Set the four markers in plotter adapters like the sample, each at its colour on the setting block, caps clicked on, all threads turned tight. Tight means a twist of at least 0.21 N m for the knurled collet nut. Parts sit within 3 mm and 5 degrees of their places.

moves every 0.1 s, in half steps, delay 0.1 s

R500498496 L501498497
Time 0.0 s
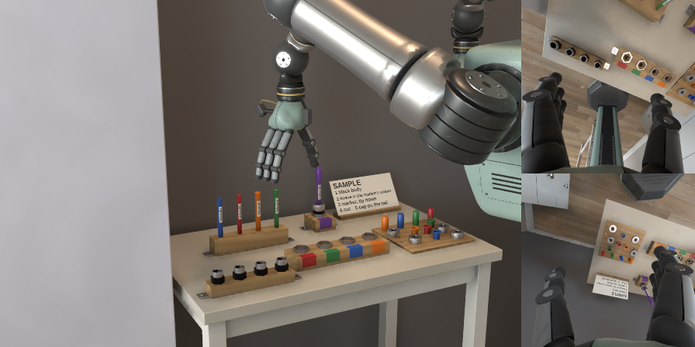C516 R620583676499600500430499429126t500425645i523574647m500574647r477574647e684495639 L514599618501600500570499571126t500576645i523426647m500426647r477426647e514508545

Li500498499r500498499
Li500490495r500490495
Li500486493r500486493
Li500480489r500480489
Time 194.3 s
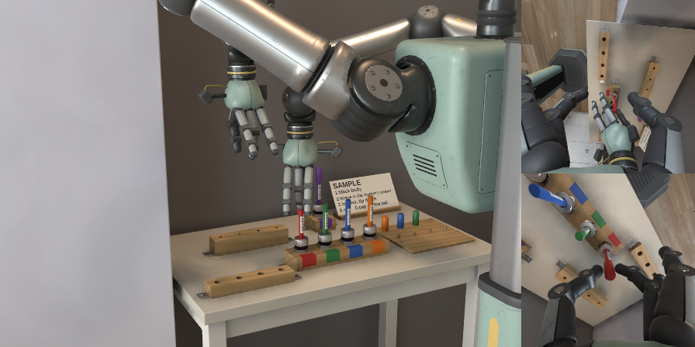C516 R520624634501600491483492402019t500482643i523581643m500519646r477581643e591529642 L489587612502600496458505591059t500539644i523397629m500462647r477398629e471503545

R510448505i500513491m500501501r500513491
R520430514i500510492r500509493e521446498
R544434530i500507494e543438511
R569452544i500504496r500502498e563454529
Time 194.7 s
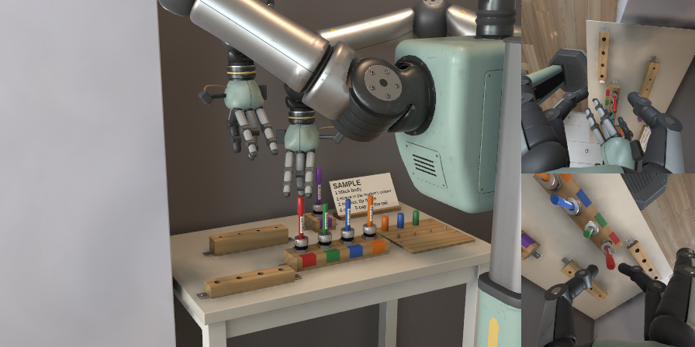C516 R522614636501600492483492402029t500476645i523598633m500523647r477600631e594522642 L489587612502600496458505591059t500539644i523397629m500462647r477398629e471502545

R582478556i500503498r500503497
R586500561
R584518562
R583526558500500500500r500503497
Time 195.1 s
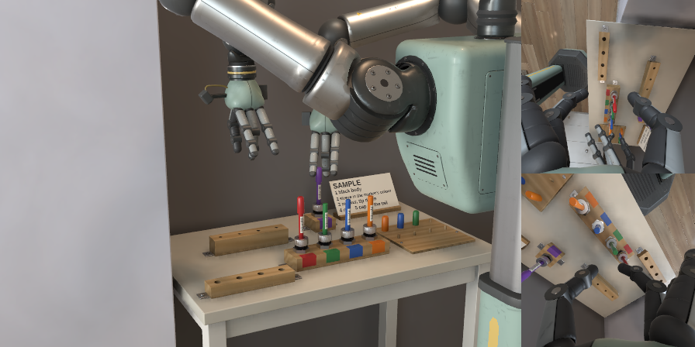C516 R538608647500600492483492402029t500476645i523603629m500522647r477599632e610515651 L490587612502600496458505591059t500539644i523397629m500462647r477398629e471503545

R582530556
R579534555501502502500e565510529
R579538555r500503498e564516527
R582540556e562528527
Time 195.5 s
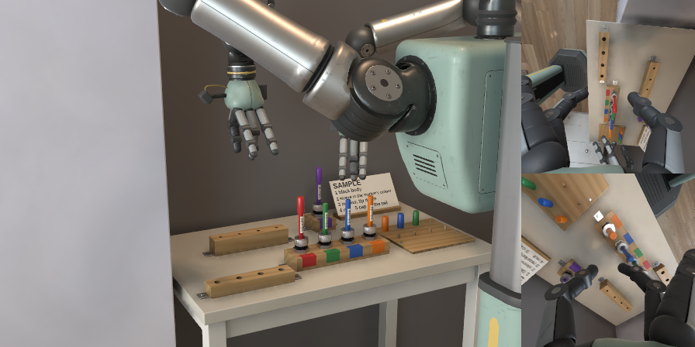C516 R555615660500600492483492402029t500476645i523603629m500522647r477599632e626517659 L489587612502600496458505591059t500539644i523397629m500462647r477398629e471503544

R581542554r500504496e559532524
R580542557r500502498e558526518
R577542554
R576542552
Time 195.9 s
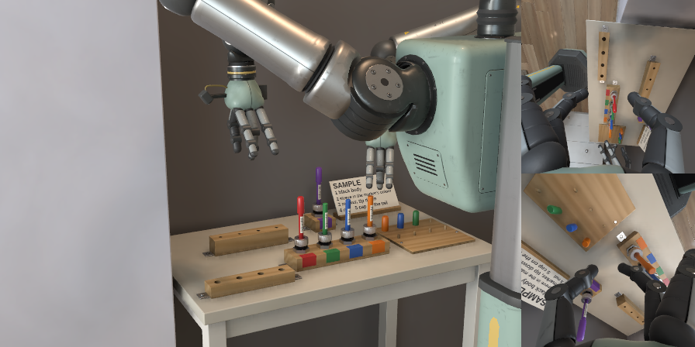C516 R573625673499600492483492402029t500476645i523603629m500522647r477602629e641523664 L489587612502600496458505591059t500539644i523397629m500462647r477398629e470503544

R574544553
R574544553
R567540547
R558532538
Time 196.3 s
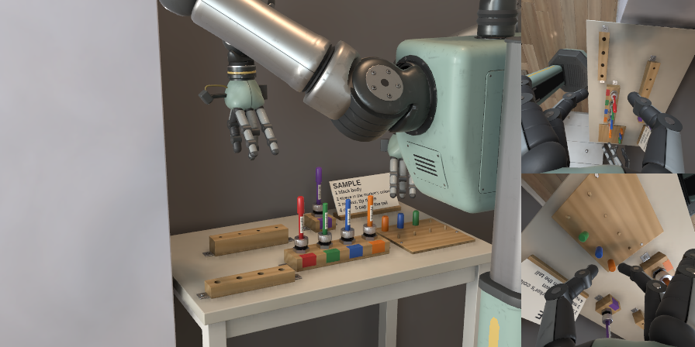C516 R589634685499600492483492402029t500476645i523603629m500522647r477603629e652529666 L489587612502600496458505591059t500539644i523397629m500462647r477398629e470503544

R540522525e527528504
R525514516e521532505
R514506508
hold
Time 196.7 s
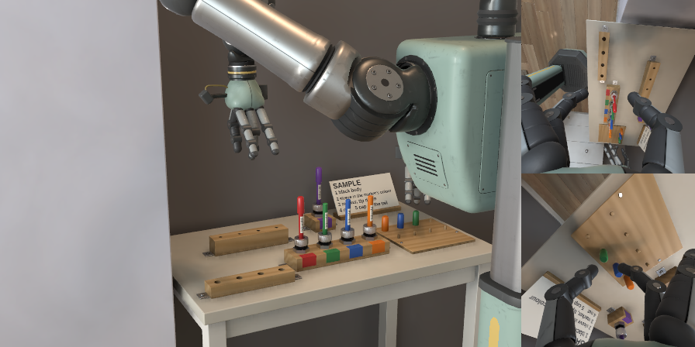C516 R598640692499600492483492402029t500476645i523603629m500522647r477603629e658534667 L490587612502600496458505591059t500539644i523397629m500462647r477398629e470503544

R499498498
hold
hold
hold
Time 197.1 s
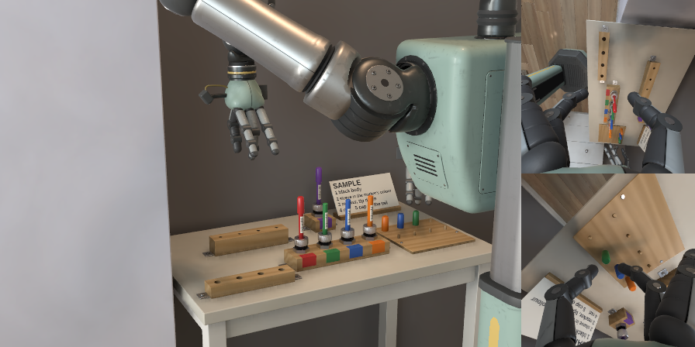C516 R599640692499600492483492402029t500476645i523603629m500522647r477603629e658535667 L490587612502600496458505591059t500539644i523397629m500462647r477398629e471503544

R499498498
hold
hold
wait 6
R502512499
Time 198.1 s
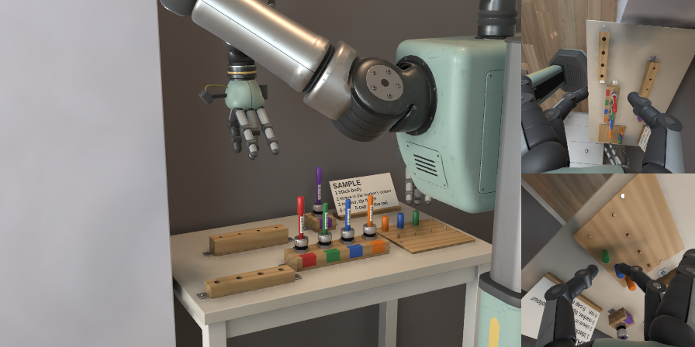C516 R598640692499600492483492402029t500476645i523603629m500522647r477603629e658535667 L490587612502600496458505591059t500539644i523397629m500462647r477398629e471503544

R500528500
R500540500
R502542499
R502534499501500502500
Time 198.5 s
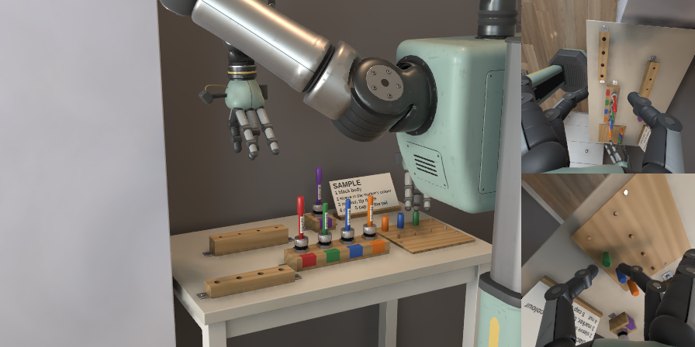C516 R598646692499600492483492402029t500476645i523603629m500522647r477603629e657538668 L490587612502600496458505591059t500539644i523397629m500462647r477398629e471503544

R501522497
R503510497
hold
hold
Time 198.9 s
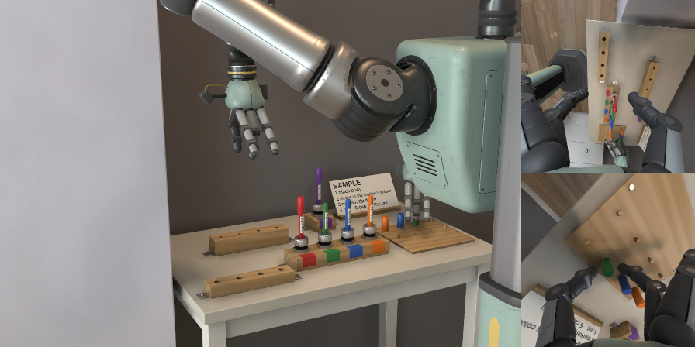C516 R598652693499600492483492402029t500476645i523603629m500522647r477603629e656541668 L490587612502600496458505591059t500539644i523397629m500462647r477398629e471503544

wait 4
R502498499500502500500t500504500m500496500
Rt500505500m500494500
Rt500505500
Rt500505500m500494500
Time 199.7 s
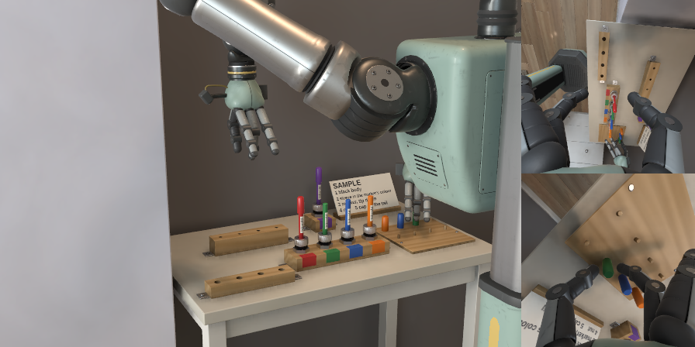C516 R598652693498600492482492402024t500478645i523603629m500520647r477603629e656542668 L490587612502600496458505591059t500539644i523397629m500462647r477398629e470503544

Rt500505500m500494500
Rt500505500m500494500
Rt500505500m500494500
R499496498t500511496i500499501m500482492r500498502
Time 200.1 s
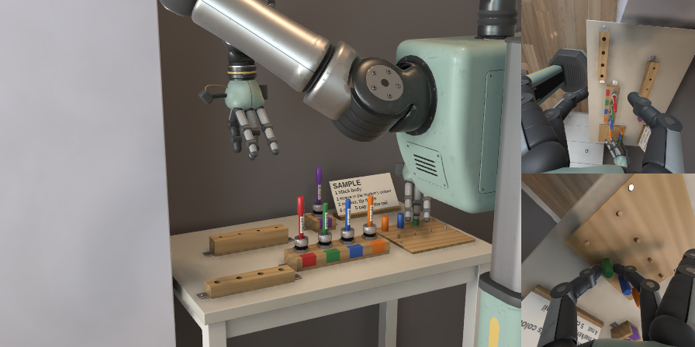C516 R598652693498600492482492402013t500483645i523603629m500514648r477603629e656542668 L490587612502600496458505591059t500539644i523397629m500462647r477398629e470503544

R499480498t500522489i500496504m500466479r500494505
R499460496t500531481i500493506m500455466
R483440483i500493506m500457467r500494505
R464428469t500531482i500493505m500456467r500494505
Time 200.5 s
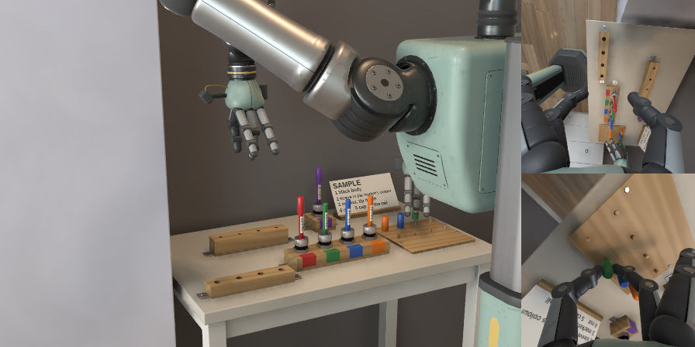C516 R598646692499600492482492402009t500485644i523598633m500512646r477598633e657539668 L490587612502600496458505591059t500539644i523397629m500462647r477398629e471503544

R448432454i500493505m500455467r500493505e473462496
R434440446i500494504r500493505e457464495
R428448442i500493504r500494504
R427452438500498500500i500494504r500494504
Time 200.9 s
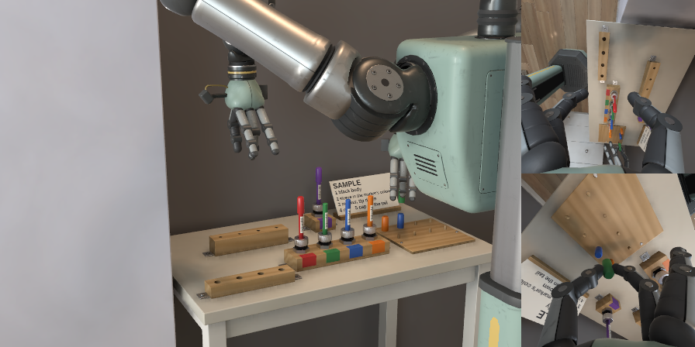C516 R585632682498600492482492402009t500486644i523590639m500512646r477590639e653531667 L490587612502600496458505591059t500539644i523397629m500462647r477398629e471503544

R429456438i500494503
R426458436i500495503
R423460435
R424462437i500497502e429468478
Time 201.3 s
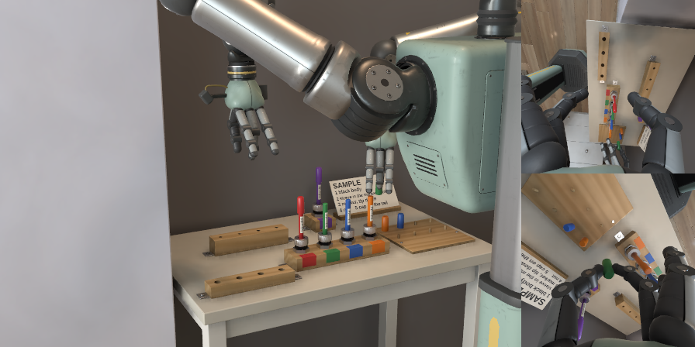C516 R568622668499600492483492402009t500486644i523583643m500512646r477585642e640527665 L489587612502600496458505591059t500539644i523397629m500462647r477398629e471503544

R423462435e424458470
R426464436i500499500e426474471
R426468436e426488471
R427472438e429490467
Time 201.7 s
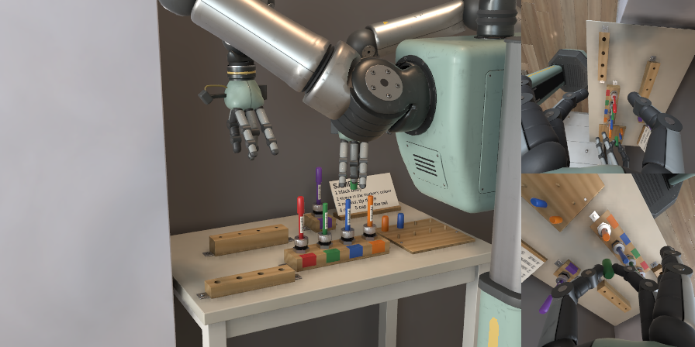C516 R549614652499600492483492402009t500486644i523581644m500512646r477585642e621519658 L489587612502600496458505591059t500539644i523397629m500462647r477398629e470503544

R433478442i500498500
R443484451
R461492466501498502500i500497501
R479498478
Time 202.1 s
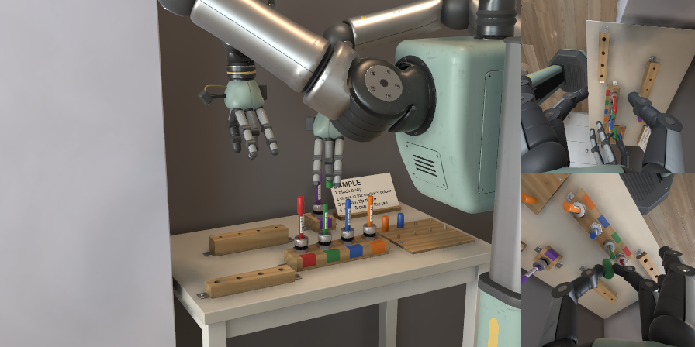C516 R536610642499600492483492402009t500486644i523579644m500512646r477585642e610518652 L489587612502600496458505591059t500539644i523397629m500462647r477398629e471503544

R491500488
hold
hold
hold
hold
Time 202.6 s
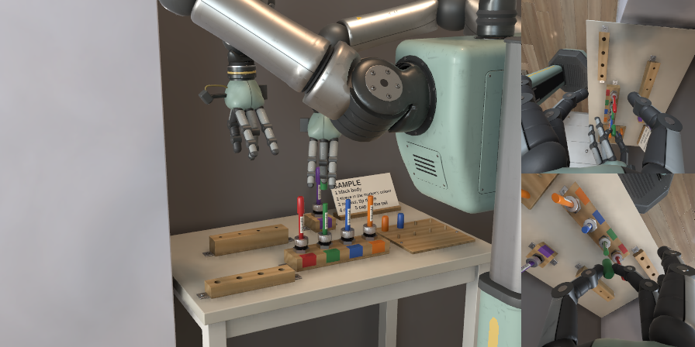C516 R534611640499600492483492402009t500486644i523577645m500512646r477585642e607519651 L489587612502600496458505591059t500539644i523397629m500462647r477398629e471503545

hold
R504500500
hold
hold
R504498499
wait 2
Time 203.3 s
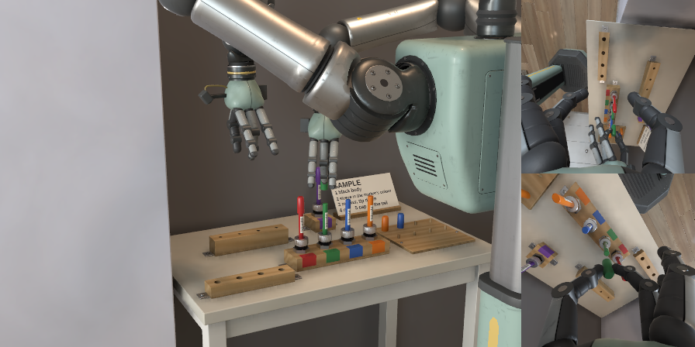C516 R534611641499600492483492402009t500486644i523577645m500512646r477585642e607519651 L489587612502600496458505591059t500539644i523397629m500462647r477398629e471503544

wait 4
R503516497497500499500
R505532496495500498500
R503534497
R502530499
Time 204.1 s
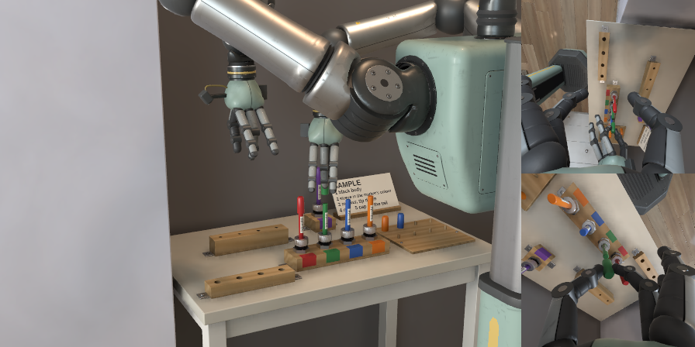C516 R534615640500599490483490402009t500486644i523577645m500512646r477585642e606523652 L489587612502600496458505591059t500539644i523397629m500462647r477398629e471503544

R504524499
R504518499
hold
hold
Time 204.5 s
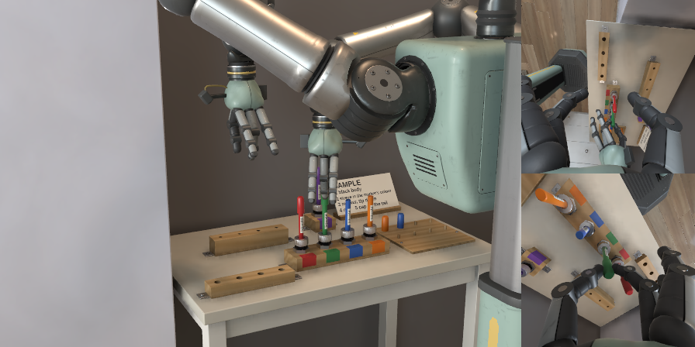C516 R534620640500599490483490402009t500486644i523577645m500512646r477585642e606525652 L489587612502600496458505591059t500539644i523397629m500462647r477398629e471503544

hold
hold
hold
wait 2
R504508499
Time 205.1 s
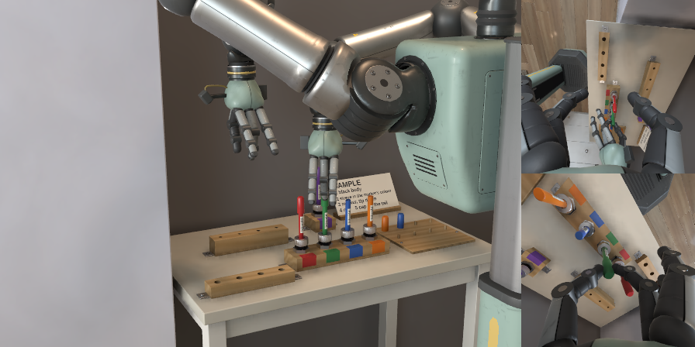C516 R534621640500600490483490402009t500486644i523577645m500512646r477585642e606525652 L489587612502600496458505591059t500539644i523397629m500462647r477398629e471503544

R504518499
R504522499
R504522499
R506530498
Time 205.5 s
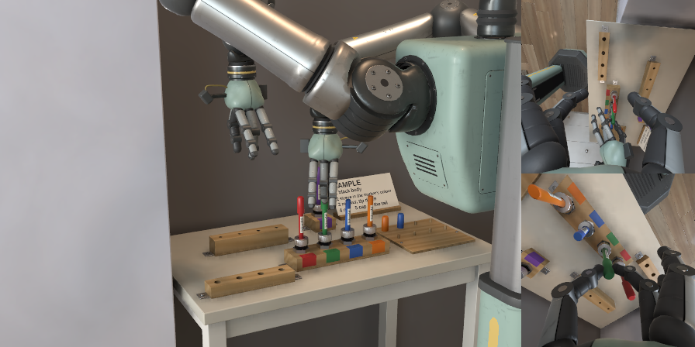C516 R534623640499600490483490402009t500486644i523577645m500513646r477585642e605527652 L490587612502600496458504591059t500539644i523397629m500462647r477398629e471503544

R506536500
R504534500
R506534500
hold
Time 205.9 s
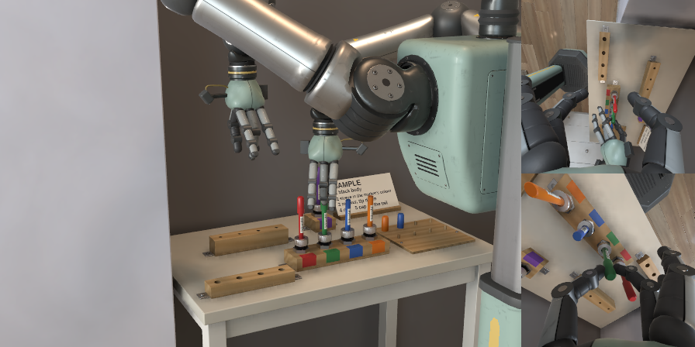C516 R534624640498600490483490402008t500488642i523577645m500514646r477585642e605528653 L490587612502600496458504591059t500539644i523397629m500462647r477398629e471503545

R507532497
R507528497
R507516497
R507502497
R506490498499500498500
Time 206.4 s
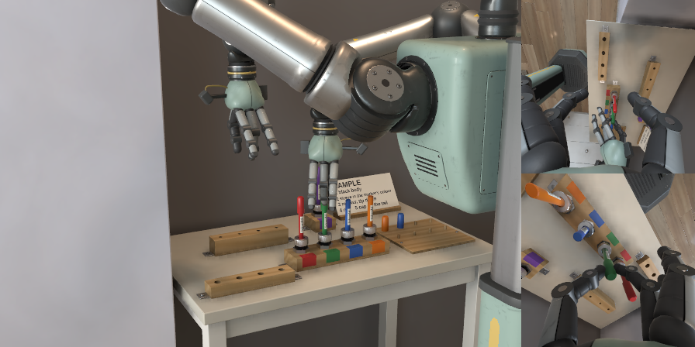C516 R534623640499599490483490402008t500488642i523577645m500514646r477585642e605528653 L489588612502600496458505591059t500539644i523397629m500462647r477398629e471503545

R505482496
R505482496
hold
hold
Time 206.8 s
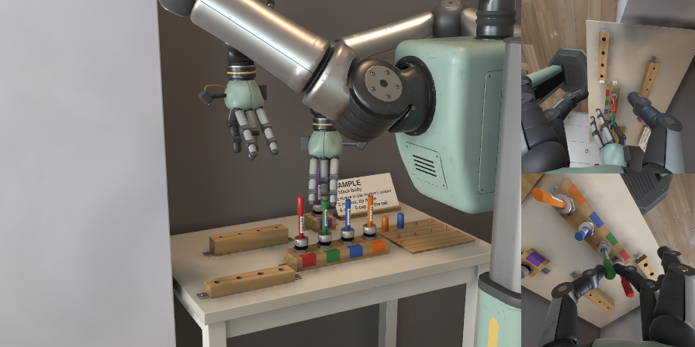C516 R535621640500599489483490402009t500488643i523577645m500514647r477585642e606526653 L489587612502600496458505591059t500539644i523397629m500462647r477398629e471503544

hold
hold
hold
hold
R503504501
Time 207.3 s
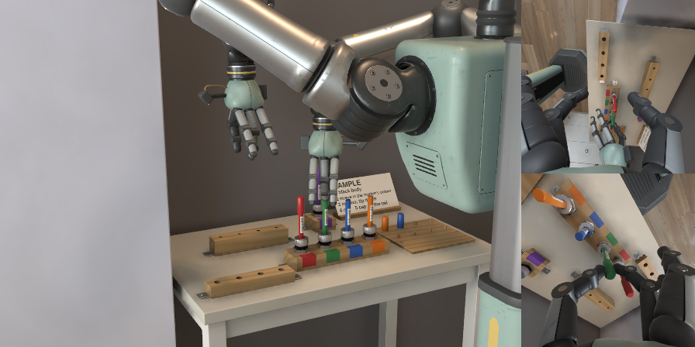C516 R535621640500599490483490402009t500488643i523577645m500514647r477585642e606526653 L489587612502600496458505591059t500539644i523397629m500462647r477398629e471503544

R503510503e495502498
R503512503
R503510503
hold
